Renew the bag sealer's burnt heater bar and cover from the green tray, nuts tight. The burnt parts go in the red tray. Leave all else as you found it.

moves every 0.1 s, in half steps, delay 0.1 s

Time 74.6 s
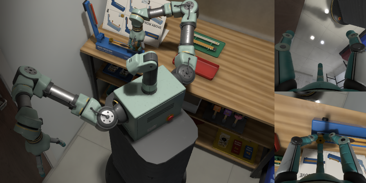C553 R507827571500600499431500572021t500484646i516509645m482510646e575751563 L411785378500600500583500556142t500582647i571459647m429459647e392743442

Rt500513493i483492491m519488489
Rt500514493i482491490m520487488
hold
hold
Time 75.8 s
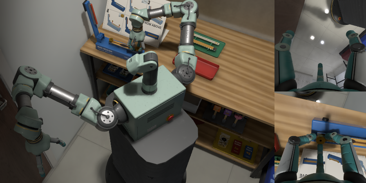C553 R507828571500600500431501573032t500477646i520512646m478512647e575752563 L411785378500600500583500556142t500582647i571459647m429459647e392743442

hold
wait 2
R501498498500498500500t500504500i497498500m504498500
R503498499500496500500t500505500i496497500
Rt500505500i496497500m505498500
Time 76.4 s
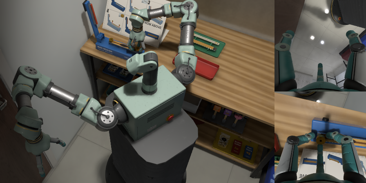C553 R507828571500600500431501572034t500476647i522513647m478512647e575752563 L411785378500600500583500556142t500582647i571459647m429459647e392743442

Rt500505500i496497500m505498500
R501496498t500505500i495497500m505498500
Rt500505500m505497500
Rt500501499i498499499m501499499
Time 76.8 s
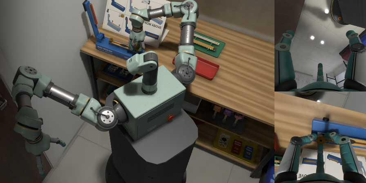C553 R507828571500600499430501572024t500481647i519510647m482510647e575752563 L411785378500600500583500556142t500582647i571459647m429459647e392743442

Rt500506496i491495495m509495495
R503490499500502500500t500512494i484491491m517491491
R503480499500504500500t500516492i479488488m522488487
R501462498
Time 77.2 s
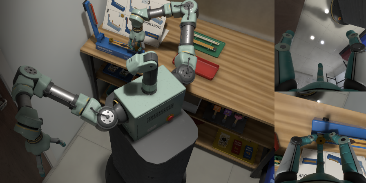C553 R507827571500600499431501572021t500483646i517509646m483510646e575752563 L411785378500600500583500556142t500582647i571459647m429459647e392743442

R501448498e498466487
R501434498i480490489e498460485
R503430499
R501438498
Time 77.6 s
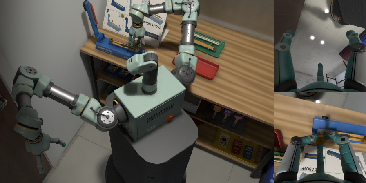C553 R507818571500600500431501573021t500483646i517509646m483509646e576747561 L411785378500600500583500556142t500582647i571459647m429459647e392743442

R501454498
R501474498
hold
hold
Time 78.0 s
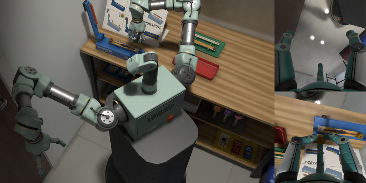C553 R507811571500600499431501573021t500483646i517509646m483509646e576742559 L411785378500600500583500556142t500582647i571459647m429459647e392743442

hold
R510500495500516500500
R521502489500534500500
R534510479502560501500
R547520470503580499500
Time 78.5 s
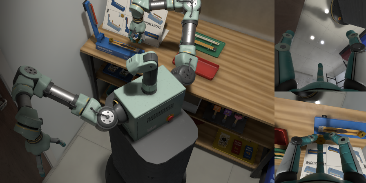C553 R508811571501600499438501578021t500483646i517509646m483509646e577742559 L411785378500600500583500556142t500582647i571459647m429459647e392743442

R557534460501600498500
R563542459500612500500
R565552463500620500500
R563558471500622500500
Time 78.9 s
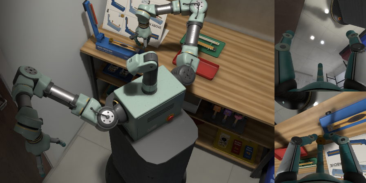C553 R517817565501600500489500599021t500483646i517509646m483509646e586747559 L411785378500600500583500556142t500582647i571459647m429459647e392743442

R559566477500624500500
R554570482500624500500e546552498
R549574486500624500500e537550497
R542576489500620500500e532552498
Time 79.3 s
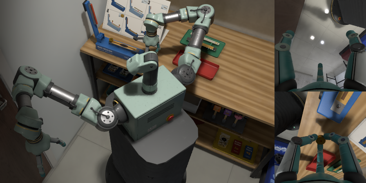C553 R529830560500600500567500574021t500483646i517509646m483509646e599758558 L411785378500600500583500556142t500582647i571459647m429459647e392743442

R531574491500610500500
R520564494500594500500
R511548497500572500500
R506534499500550500500
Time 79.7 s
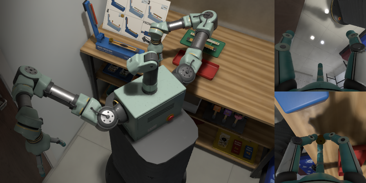C553 R534842559500600499597500523021t500483646i517509646m483509646e602765558 L411785378500600500583500556142t500582647i571459647m429459647e392743442

R503522499500528500500
R501514498
R501508498t500514493i480491489
R501504498502500501500
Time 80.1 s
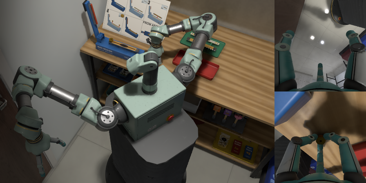C553 R534847559500600499600500500021t500483646i517509646m483509646e602769559 L411785378500600500583500556142t500582647i571459647m429459647e392743442

R501502498
hold
hold
hold
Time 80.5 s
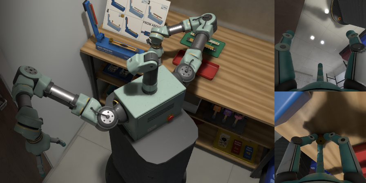C553 R534848559500600500600500500021t500483646i516510646m483509646e602770559 L411785378500600500583500556142t500582647i571459647m429459647e392743442

R501498498500502500500t500507497i490495495m512494494
R501496498500504500500t500499500i499500500m501500500
Rt500498500i501501500m499501500
Rt500498500i502501500m498501500
R501490498t500497500i503502500m497502500
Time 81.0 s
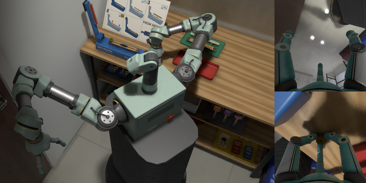C553 R534848559500600499600500499025t500481646i518511647m481510647e602770559 L411785378500600500583500556142t500582647i571459647m429459647e392743442

R501484498t500492500i507504500m494504500
R501472498t500491500i507504500m493504500
R501464498500502500500t500492501
R500456500500516500500
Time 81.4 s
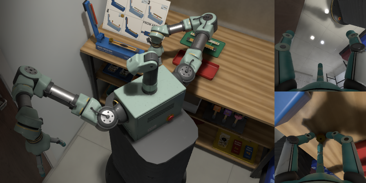C553 R534845559500600500600500498040t500473646i524514646m475514647e602769558 L411785378500600500583500556142t500582647i571459647m429459647e392743442

R497450501500534500500t500498500m499501500
R488436504500562500500
R475422510500584500500e476466504
R451416522500604500500e449456513
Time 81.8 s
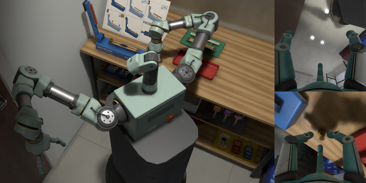C553 R533836559500600499596500474044t500470646i526515646m474515647e603766558 L411785378500600500583500556142t500582647i571459647m429459647e392743442

R431418532498618499500e428456521
R409432540500626500500
R399446546500628500500
R392462549500628500500
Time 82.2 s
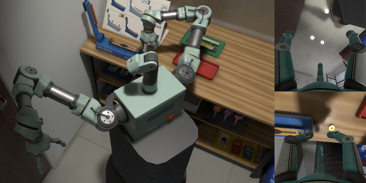C553 R520822566500600500555500416044t500470646i526515646m474515647e593759561 L411785378500600500583500556142t500582647i571459647m429459647e392743442

R391470550500628500500
R388480551500628500500
R388488551500628500500
R387494553502628501500
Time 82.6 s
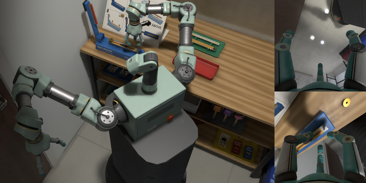C553 R498818576500600499470499405044t500470646i526515646m474515647e567757566 L411785378500600500583500556142t500582647i571459647m429459647e392743442

R389494554502628501500
R391490555503628499500
R395486552502626501500
R406488545502610501500
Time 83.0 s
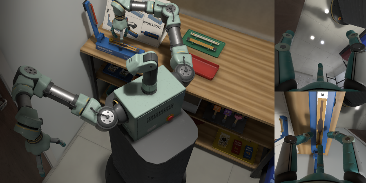C553 R480817585500600499416500446044t500470646i526515646m474515647e551759566 L411785378500600500583500556142t500582647i571459647m429459647e392743442

R426494536502590501500
R455504524502562501500
R480512513502540501500
R497510505
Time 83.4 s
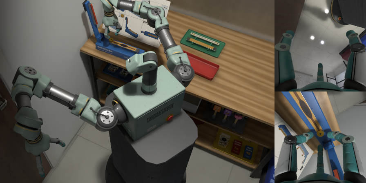C553 R467817591500600500400500496044t500470646i526515646m474515647e532760562 L411785378500600500583500556142t500582647i571459647m429459647e392742442

R502504501502508501500
hold
hold
hold
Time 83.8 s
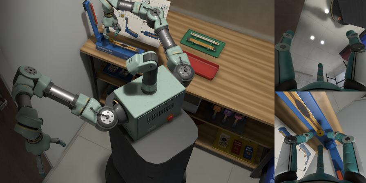C553 R466818591500600500400500502044t500470646i526515646m474515647e531762562 L411785378500600500583500556142t500582647i571459647m429459647e392742442

R504502498500514500500
R504508498500530500500
R506514499500548500500
R506520499499558502500
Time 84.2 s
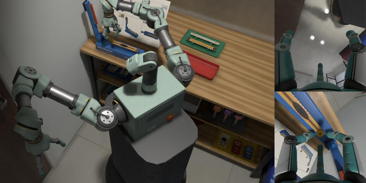C553 R466819591500600500401500513044t500470646i526515646m474515647e531762562 L411785378500600500583500556142t500582647i571459647m429459647e392742442

R504524500500564500500
R503526499500566500500
R503528499500558500500
R504526498500550500500
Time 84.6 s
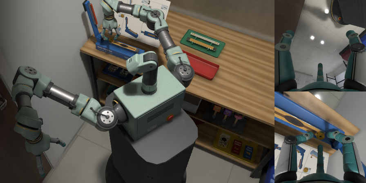C553 R467823591500600500413500550044t500470646i526515646m474515647e531766563 L411785378500600500583500556142t500582647i571459647m429459647e392742442

R506524499500534500500
R504518498499520502500
hold
R501502498500504500500
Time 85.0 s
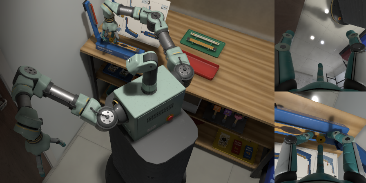C553 R467828591500600500425500566044t500470646i526515646m474515647e532770563 L411785378500600500583500556142t500582647i571459647m429459647e392742442

hold
hold
hold
R503498499501498503500t500503500i497498500m504497499
R503500499501496503500t500504500i496498500m505497499
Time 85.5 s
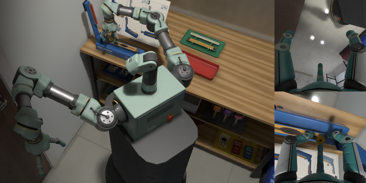C553 R466828591501600500426501567044t500470646i526515646m474515647e532770563 L411785378500600500583500556142t500582647i571459647m429459647e392742442

Rt500504500i496498500m505497500
Rt500504500i496498500m504498500
R503498499t500504500i496498500m504498500
R503498499500492500500t500504500i496498500m504498500
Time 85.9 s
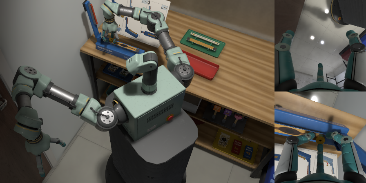C553 R466828591499600500425500566034t500475646i522513646m479512647e532770564 L411785378500600500583500556142t500582647i571459647m429459647e392742442

R503496499500456500500t500504500i496497500m504498500
R503496499500414500500t500504500i496497500m504498500
R503496499500382500500t500504500i496497500m501500500
R501498498500372500500t500499500i498499500
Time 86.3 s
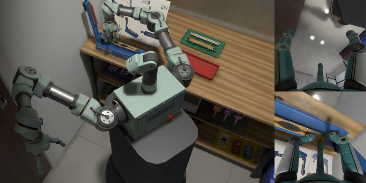C553 R466828591500600500412500547025t500479646i518510647m482510647e532770563 L411785378500600500583500556142t500582647i571459647m429459647e392742442

R502496497500372500500t500505498i493496496m509496496
R504496498500372500500t500511495i486491492m518491491
R504496500499372502500t500516492i481488488m521488488
R504496500499372502500t500514493i484489490m518489489
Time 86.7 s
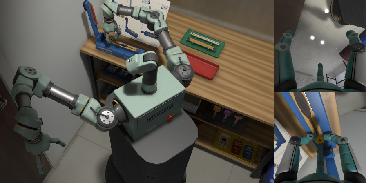C553 R466828591500600500404500471022t500480646i515510646m483510646e531767563 L411785378500600500583500556142t500582647i571459647m429459647e392742442

R503496499500372500500t500515493i482488489m519488488
R503496499502372501500
R503496499502370501500
R503496499499370502500m518488489
